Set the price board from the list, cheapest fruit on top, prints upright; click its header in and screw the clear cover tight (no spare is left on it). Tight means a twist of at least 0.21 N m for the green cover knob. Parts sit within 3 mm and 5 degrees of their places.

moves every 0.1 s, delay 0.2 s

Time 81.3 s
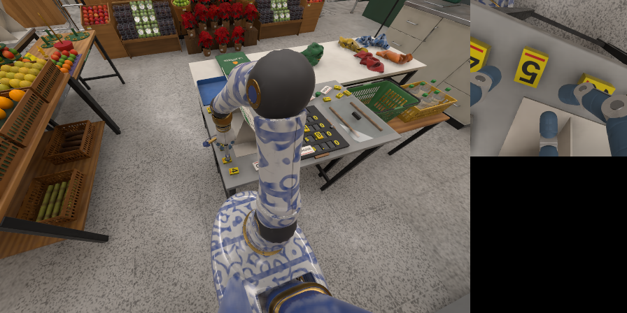C558 R488655358501600501478499598047t500443647i517510647m483510647e518538301

R491517533
R497511518
hold
hold
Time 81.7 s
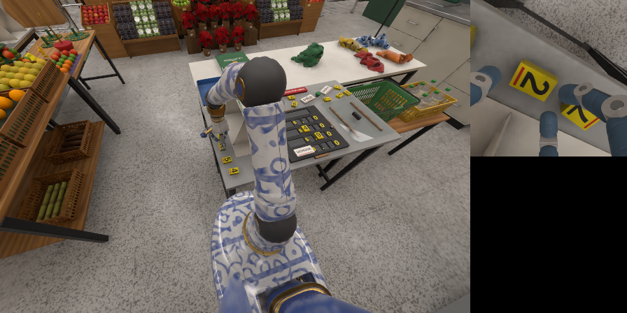C558 R481661375500600501469499595047t500443647i517510647m483510647e514548317

R500500500
hold
hold
R500503498
R500505497
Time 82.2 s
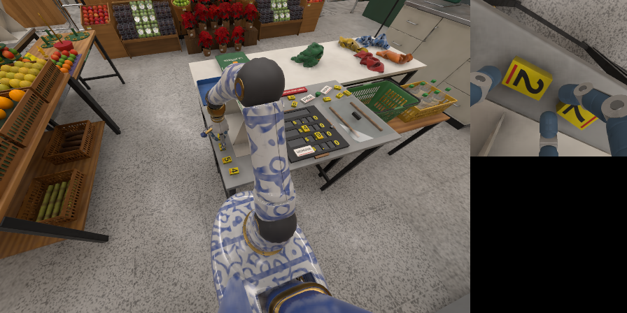C558 R481662376500600502469498595047t500443647i517510647m483510647e514549318

R499507498
R500509500
R500509500
R500507500
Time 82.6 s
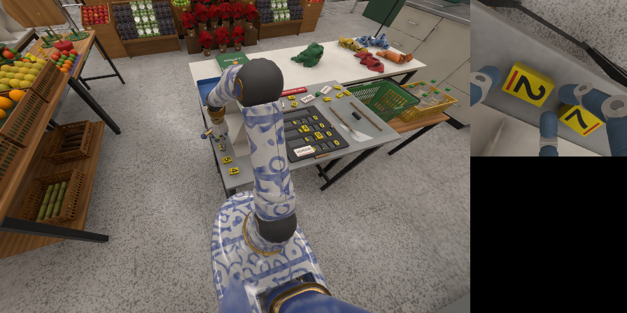C558 R481664375500600502469498595047t500443647i517510647m483510647e513549319

hold
hold
R500500500
hold
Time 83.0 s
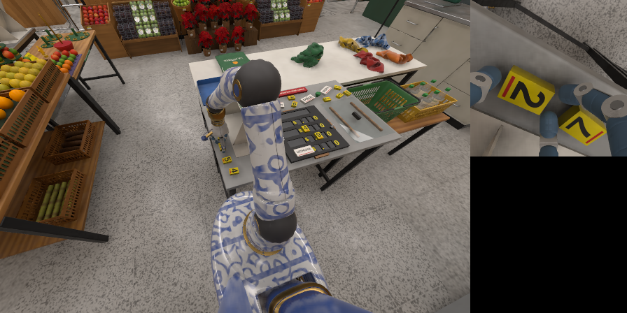C558 R481667375500600502469498595047t500443647i517510647m483510647e513551320

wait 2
Rt500508500i497498500m503498500
hold
Ri497498500m503498500
Ri497498500m503498500
Rt500503500m503498500
Rt500504500i497498500m503498500
Rt500505500i497498500m503498500
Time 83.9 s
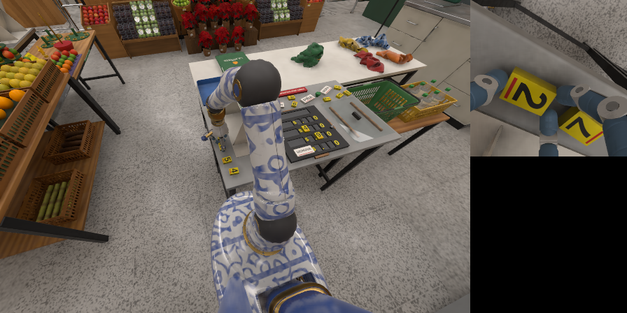C558 R481667375500600502469498595038t500450647i513508648m486508648e513551320

Rt500506500i497497500m503498500
Ri497496499m504497499
Rt500506499m503497499
hold
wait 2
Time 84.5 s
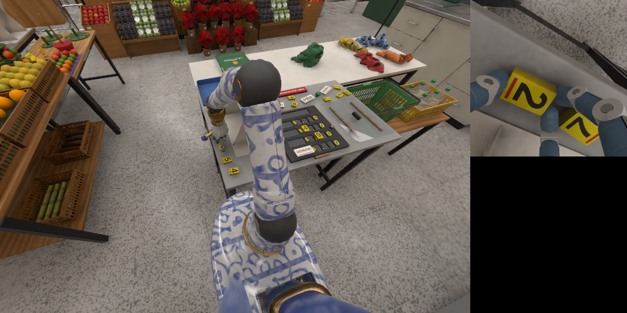C558 R481667375500600502469498595035t500451647i512508649m489508649e513551320

hold
R500501500
hold
hold
hold
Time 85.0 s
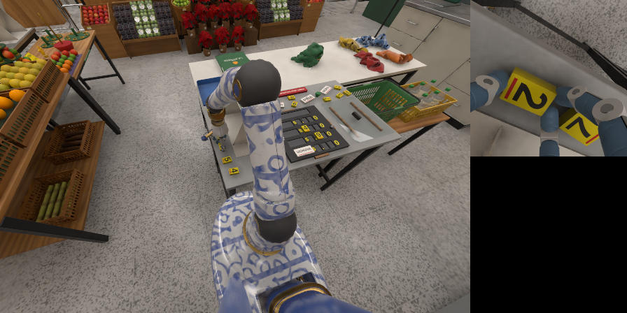C558 R481667375500600502469498595035t500451647i512508648m489508649e512551320

R500494500
R501488498
R505483487
R510481473
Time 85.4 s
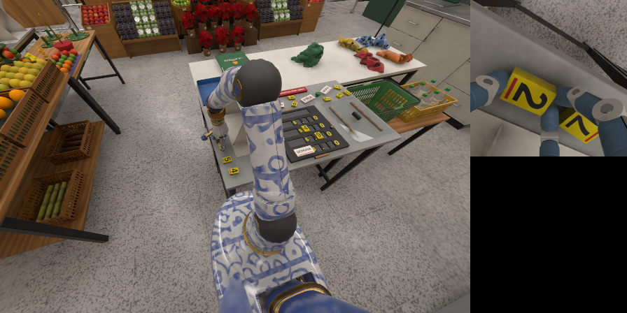C558 R481665375500600502469498595035t500451647i512508648m489508649e513550320

R517483458
R525488448
R532492446
R538495449
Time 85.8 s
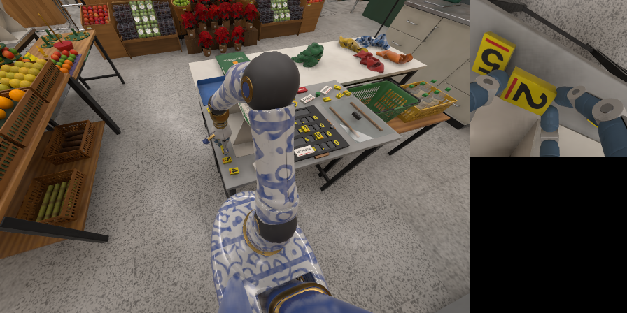C558 R486658362500600502469498595035t500451647i512508648m489508649e516543309

R547497458
R554499468
R560500481498500499500
R563500492
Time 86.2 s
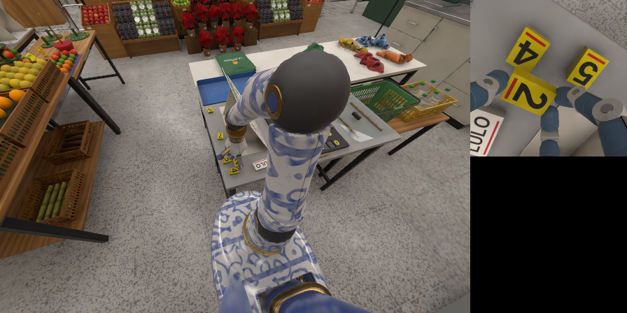C558 R504656343499600503469497595035t500451647i512508648m489508649e524534291

R564499502
R563498509
R563497515
R562497518
